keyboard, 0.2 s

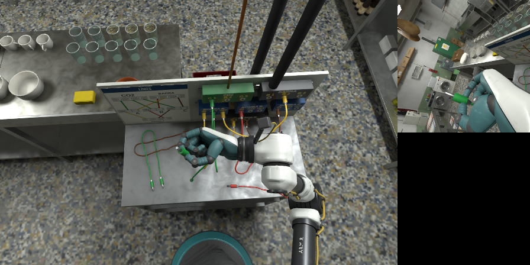R -45 555 154, -85 -3 -52, -50 30 81, 3, tips 18 34 106, 18 58 108, 6 45 62, -11 44 55, -22 42 51. Base. Camera 2003, -1 93 36, 100 1 0

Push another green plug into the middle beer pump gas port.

> x3
